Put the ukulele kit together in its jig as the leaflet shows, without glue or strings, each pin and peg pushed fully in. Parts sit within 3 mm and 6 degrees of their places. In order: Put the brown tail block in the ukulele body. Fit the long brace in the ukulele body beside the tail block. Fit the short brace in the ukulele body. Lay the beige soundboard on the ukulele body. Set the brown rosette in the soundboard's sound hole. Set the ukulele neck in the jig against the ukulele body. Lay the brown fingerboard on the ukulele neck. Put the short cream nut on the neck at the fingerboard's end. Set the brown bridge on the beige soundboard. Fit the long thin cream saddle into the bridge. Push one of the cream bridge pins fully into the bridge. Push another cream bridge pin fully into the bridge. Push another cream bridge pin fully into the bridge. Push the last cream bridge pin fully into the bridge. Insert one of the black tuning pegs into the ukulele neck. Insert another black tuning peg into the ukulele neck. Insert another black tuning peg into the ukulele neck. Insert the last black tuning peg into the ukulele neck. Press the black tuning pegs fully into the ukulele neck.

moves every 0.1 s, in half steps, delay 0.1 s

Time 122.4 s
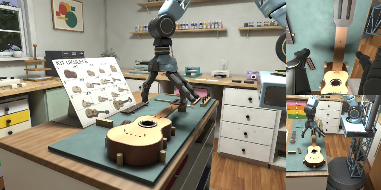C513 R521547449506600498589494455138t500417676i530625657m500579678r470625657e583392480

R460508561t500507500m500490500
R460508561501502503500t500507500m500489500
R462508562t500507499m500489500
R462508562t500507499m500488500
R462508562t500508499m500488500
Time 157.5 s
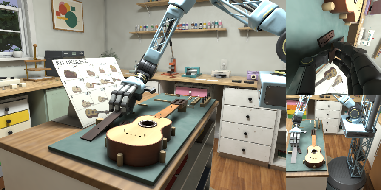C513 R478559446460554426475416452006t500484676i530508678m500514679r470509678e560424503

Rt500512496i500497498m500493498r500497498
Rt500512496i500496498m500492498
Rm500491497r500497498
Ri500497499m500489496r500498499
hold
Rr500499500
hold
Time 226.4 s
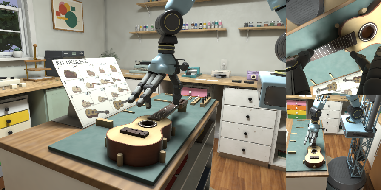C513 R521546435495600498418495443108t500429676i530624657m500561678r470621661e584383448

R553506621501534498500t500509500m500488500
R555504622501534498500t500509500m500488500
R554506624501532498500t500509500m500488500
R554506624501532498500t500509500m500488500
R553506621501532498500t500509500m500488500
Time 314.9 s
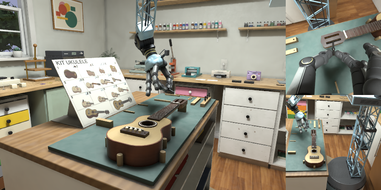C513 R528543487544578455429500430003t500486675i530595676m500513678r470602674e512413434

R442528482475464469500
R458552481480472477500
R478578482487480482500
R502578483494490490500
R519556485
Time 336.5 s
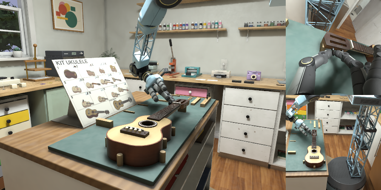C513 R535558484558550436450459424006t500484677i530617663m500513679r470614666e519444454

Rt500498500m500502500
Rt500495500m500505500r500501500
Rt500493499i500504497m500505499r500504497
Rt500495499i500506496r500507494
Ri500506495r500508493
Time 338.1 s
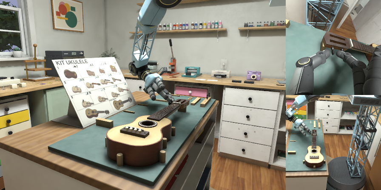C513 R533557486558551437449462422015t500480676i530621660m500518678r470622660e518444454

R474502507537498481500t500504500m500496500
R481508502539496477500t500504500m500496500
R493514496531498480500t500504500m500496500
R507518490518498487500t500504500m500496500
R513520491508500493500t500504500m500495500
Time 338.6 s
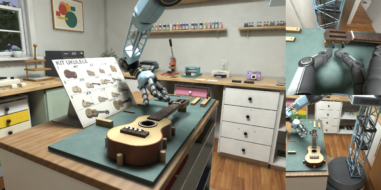C513 R527556488568558454447495415004t500485676i530621660m500512678r470625657e518445442

Rt500504500m500495500
R497506501t500501500m500499500
Rt500502500i500502498m500498499r500498501
R497504501i500501499m500497499r500497502
R499506502i500501499r500497502
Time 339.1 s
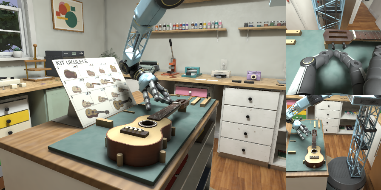C513 R530558487569557457447499415000t500488676i530621661m500509678r470624658e518447439

R502508501t500502499i500501499m500497499r500496503
R503508499500498500500
R504506497r500497503
R503504499m500497499
R503502499
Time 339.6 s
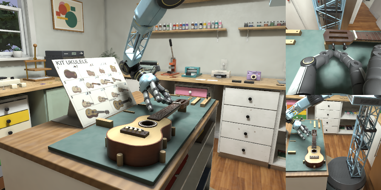C513 R531559486570558457448499414000t500489676i530618663m500509678r470619661e518447438

hold
R501502498
hold
R500504500
hold
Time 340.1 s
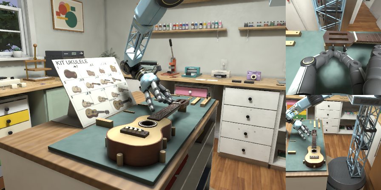C513 R532558486570558457448499414000t500489675i530618663m500507678r470618662e518447437

hold
hold
R483494512
R470486519
R474488516
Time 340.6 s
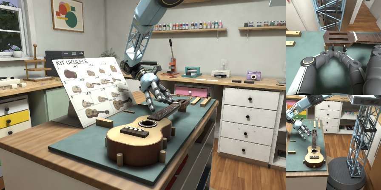C513 R531558486570557457448499414000t500489675i530618663m500507678r470618663e518446437

hold
hold
R514482512506512510500i500504496
R532464525514524521500t500499500i500505496m500501499r500501499
R552464535521536529500t500493500m500507499r500504496
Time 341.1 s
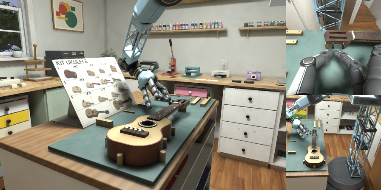C513 R529555488567559456446499416000t500489676i530618663m500509678r470618663e517443439

R562482536527542531500t500490500i500503497m500510499r500506495
R567494541533546532500t500490500i500505496m500510500r500506495e487418487
R570496542537548532500i500505496e490428488
R575498542543550531500i500503497e492436485
R576498541547552526500i500504496e496446491
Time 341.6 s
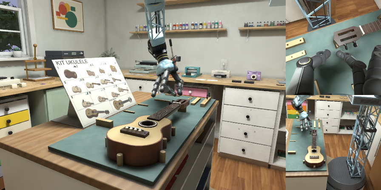C513 R544550498529585456419498442017t500479676i530621661m500519678r470624657e513424438

R574500540549550523500i500502498e497462480
R571500541550550516500e498476477
R572502539552550513500e500498464
R570502538554550509500e502512452
R570504538555550503500e505530433
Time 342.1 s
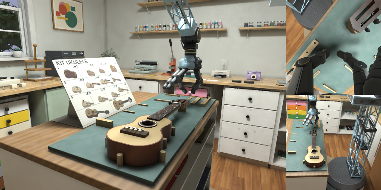C513 R563549509498599490402496483019t500478676i530625657m500520678r470625657e513418435

R569504537555550498500e508542414
R566506538555550494500e513552403
R564508537555550490500e519556400
R560516537552548486500e521556410
R553524536546544485500e519554431
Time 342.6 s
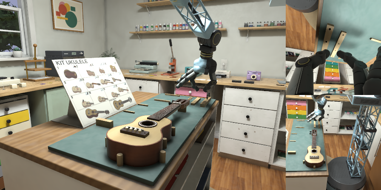C513 R582549520505593536404495526019t500478676i530625657m500520678r470625657e514426419

R537536532531530487500e518558460
R520544528515514492500e515560479
R503538520
hold
hold
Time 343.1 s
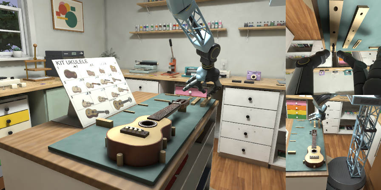C513 R592555528523581554412494546019t500478676i530625657m500520678r470625657e517436415

R496506500
hold
hold
R499512506
R502520510
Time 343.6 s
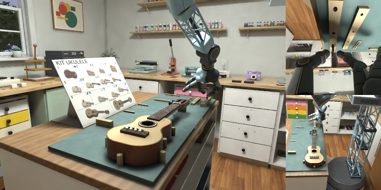C513 R591556528522581554411494546019t500478676i530625657m500520678r470625657e517437414

R503524513
R504522511499500502500
R504514506
hold
hold
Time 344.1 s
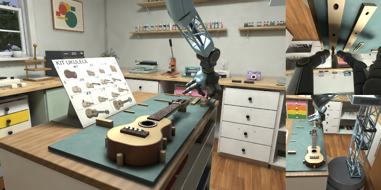C513 R593560530522582554411494546019t500478676i530625657m500520678r470625657e518441417

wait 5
Rt500503500m500497500
Rt500505500m500495500
hold
Rt500505500m500495500
Rt500505500m500495500
Rm500495500
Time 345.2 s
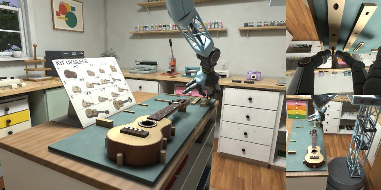C513 R592560530522582554411493546010t500482676i530625657m500516678r470625657e518441417

Rt500505500m500495500
Rt500502499i500499501m500496498r500499501
Rt500504498i500494505m500492496r500495504
Rt500506496i500493506m500488494r500493506
R499494502i500493506m500489495r500493506
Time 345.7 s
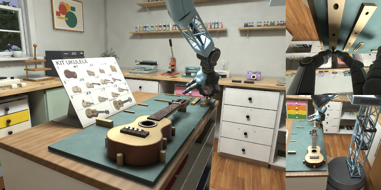C513 R592560530522582554411493546005t500485676i530624658m500513678r470624658e518441417

R500478500t500508497i500492506m500489495r500492506
R498464499i500492506m500489496r500492506
R497460501i500492506r500492506
R499468502i500492505r500492505e499486479
Ri500492505r500492505e502500479
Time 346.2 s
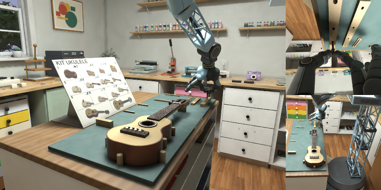C513 R592553530521582554411493546003t500485675i530612667m500512678r470612667e516436417

Ri500492505r500493504
R497504501i500492504r500493504
hold
R496504503i500496502r500495503
R493504505i500496502r500496502 B497500500
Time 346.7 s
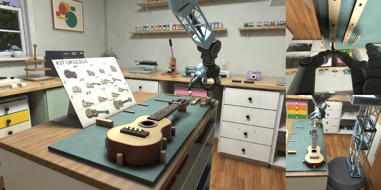C513 R592551530522582554411493546003t500486675i530600674m500512678r470601674e516434416

R487504507 B494500500
R482502509 B491500500
R478502512 B489500500
R473504513 B487500500
R472504515i500498500r500499500 B485500501
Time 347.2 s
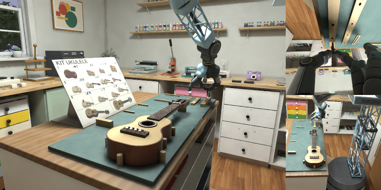C513 R592550531522582554411493546003t500486675i530596676m500512678r470597676e518431417

R470504514 B485500501
R470504514 B485500501
R472504515m500488495r500498501 B485500500
R475504514 B486500500
R481504511 B489500500
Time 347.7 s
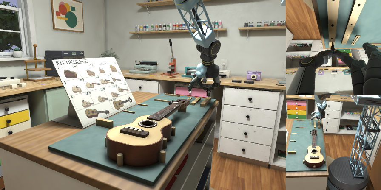C513 R592551530522582554411494546003t500486675i530594676m500512678r470596676e524426418

R484504510 B492500500
R487504507 B495500500
hold
R497504501
hold
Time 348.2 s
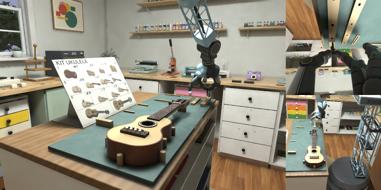C513 R592550530521582554411493546003t500486675i530594676m500512678r470594677e526423419

hold
hold
R490504484487514507500e494454526
R483504467477528515500e491402576
R479504458470536519500e498378606
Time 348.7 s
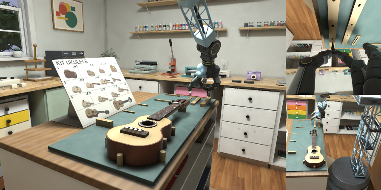C513 R592551529522583551413493548003t500486675i530594676m500512678r470594677e526420422

R480506447465544525500e510386617
R474504435460552534500e519398617
R474506431461556541500e526414616
R475508429465556543500e533436616
R474508427469554547500e533458607
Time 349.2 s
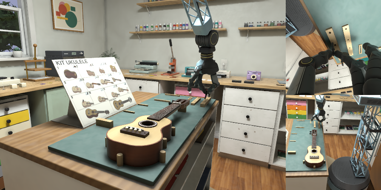C513 R586552514512598518440493580003t500486675i530594676m500512678r470594677e528394451

R475508425472554551500e530486596
R475508425477556554500e526516585
R475510425484556554500
R478512424492556556500
R478512424496554556500e520596571
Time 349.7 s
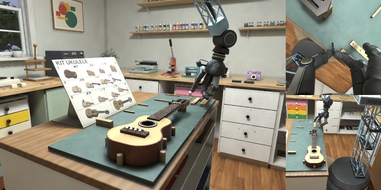C513 R579553494473596500487496599003t500486675i530594676m500512678r470594677e535392473

R480512425503552555500
R477512426507550553500
R477512430511548548500e532654543
R474514435515546546500e529660522
R472516445516542539500e516650481
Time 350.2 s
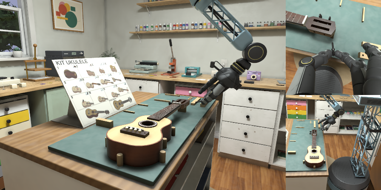C513 R573555475439575523533498594003t500486675i530594676m500512678r470594677e539418486

R469520464514532530500e504614462
R471518483510518521500e502574470
R481512497506508510500e505542487
hold
R497504501
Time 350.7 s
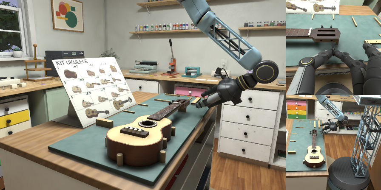C513 R566558467432558545555499583003t500486675i530594676m500512678r470594677e541438482

R498504499499500502500
hold
hold
R496504503t500505498m500491496
R492506503t500503499i500501500m500493497r500501499
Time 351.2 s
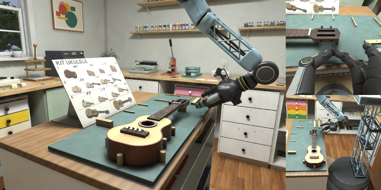C513 R566558467432557546555500583003t500486675i530594676m500512678r470594677e541439482

R487506503498502499500i500504498m500494498r500504498
R487506503t500502499i500508497m500495498r500508496
R487506503499502497500i500510495r500510495
R489506504t500502500i500511494m500496499r500511494
Ri500509494r500510494
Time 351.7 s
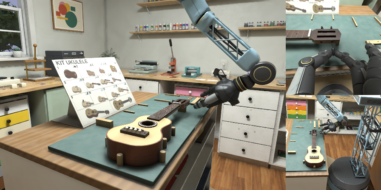C513 R564558468432558546556500583004t500485676i530601673m500513678r470601673e541437483

R496504504t500502500i500508495m500497499r500508495
Ri500507496r500507496
R496504503i500506497r500505496
R496506500i500504497r500504497
Ri500502498
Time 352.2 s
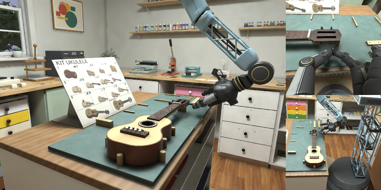C513 R563559468433558546556500583005t500485676i530614666m500513678r470614666e541436483

R497504501r500503498
R496502503i500502499m500497499
R496502504i500502499
hold
hold
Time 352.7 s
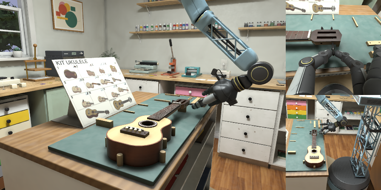C513 R563559468433558546556500583005t500484676i530617663m500513678r470617663e541436483

hold
R496504503
R494504504500498500500
R490502506500496500500
R487502507
R487502507
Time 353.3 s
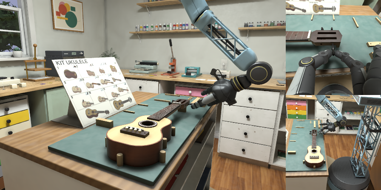C513 R562559469432558545555500583005t500485676i530617663m500513678r470617663e540435483

R489504508
R490504506
R491504504
R491504504
hold
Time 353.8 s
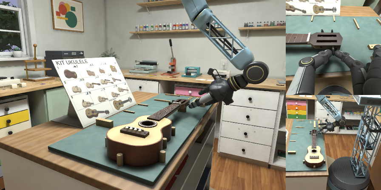C513 R559558470432558545555500584005t500485676i530617663m500513678r470617663e540433483

R494504504
hold
R494502504
hold
R494504504
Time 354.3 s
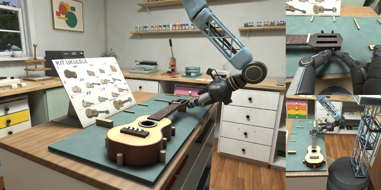C513 R558559471432558545555500584005t500485676i530617663m500513678r470617663e540432484

R494504504
R493504505
hold
R496504504
R494504504
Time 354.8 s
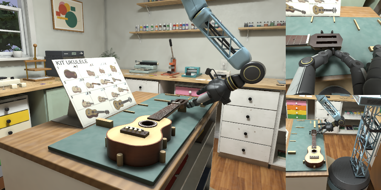C513 R557559471432558545555500584005t500485676i530617663m500513678r470617663e540431484

hold
hold
hold
hold
R501504503500496500500
hold
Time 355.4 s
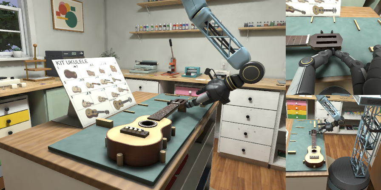C513 R557559472432558545555500584005t500485676i530617663m500513678r470617663e540431484

R499504502499496497500
R496504503
R496504503500500500500
R496504503e497510492
R496504503
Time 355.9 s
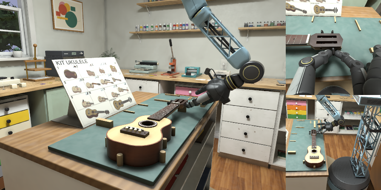C513 R557559472431558543553500585005t500485676i530617663m500513678r470617663e540430484

R494504504
hold
hold
hold
hold
Rt500501499m500499499
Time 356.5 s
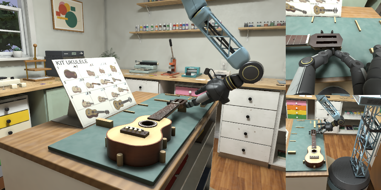C513 R556559472431558543553500585005t500485676i530617663m500513678r470617663e539430483

Rt500501500m500499500
Rt500499500m500501500
hold
Rt500498500m500501500
Rt500498500m500501500
Rt500494500m500504500
Rt500492500i500503497m500506500r500504497
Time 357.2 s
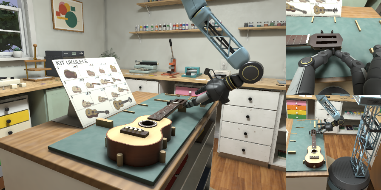C513 R556559472431558543553500585008t500483676i530617663m500515679r470617663e539430483

Rt500492500i500505496r500506495
Rt500494500i500506495m500503500r500506495
Ri500505496
Rr500503498
hold
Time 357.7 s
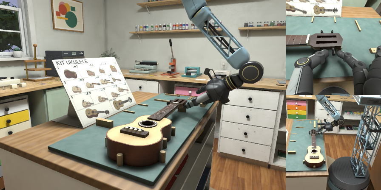C513 R556559472431558543553500585022t500475676i530624657m500520679r470625657e539430483

Rt500500499
hold
Rt500502500
Rt500503500r500502498
R510498494500498500500t500502501m500496500
R534488481500496500500t500504500m500494499
R539488480500494500500t500504500m500494499r500502498
R517504493500494500500t500505500m500494500
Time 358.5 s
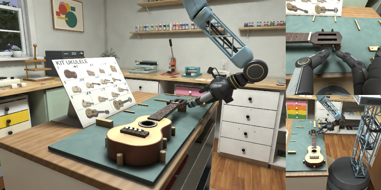C513 R561557470430558542551499586015t500478676i530624657m500517678r470623659e539431482

R493518505500494500500t500505500m500495500
R489516508t500504500m500495500
Rt500505500m500494500
Rt500505500m500495500
hold
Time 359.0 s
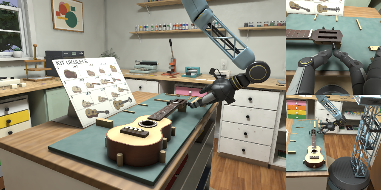C513 R561558470429558540549499587001t500484676i530624657m500509678r470622659e539434481

R496504503t500505500
R494504504t500505500
R494504504t500501499m500496498r500502498
R492504503t500501499i500498501m500496498r500501499
R491504504t500501499i500497502r500499500
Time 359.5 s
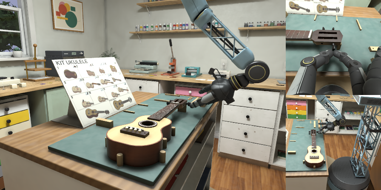C513 R560558470429558540549499587000t500488676i530624657m500508679r470622660e539433482

Ri500498502
R494502504i500496503m500497499r500501499
hold
Ri500497502
Ri500499501m500496499
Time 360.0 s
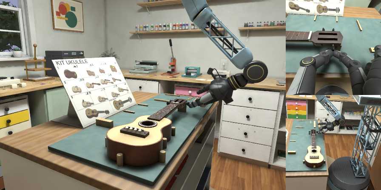C513 R559558471429558540549499587000t500488676i530618662m500507678r470618663e539432482

Rr500503497
R505500498
R518490491
R523486489m500499499e498518490
R515492492e496516489
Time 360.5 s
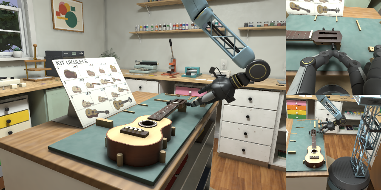C513 R562557470429558540549499587000t500488676i530618663m500506678r470616665e539432482

Rr500505496e501514498
hold
hold
R510494525493486487500t500501500m500498499r500504497
R519482550487470473500t500497500i500503498m500503500r500504497
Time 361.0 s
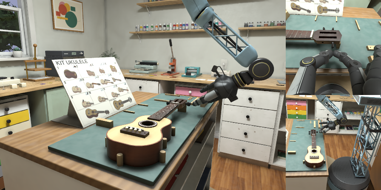C513 R563556469429559539548500588000t500488676i530618663m500508678r470619662e539433481

R528480573484458461500t500492500i500506495m500510500r500504496e481382488
R534490580486454453500t500491500i500506495m500512500r500504496
R534494580490452448500r500504496
R533496582496450446500i500503497e490398470
R534498582498450445500t500498500e485416454
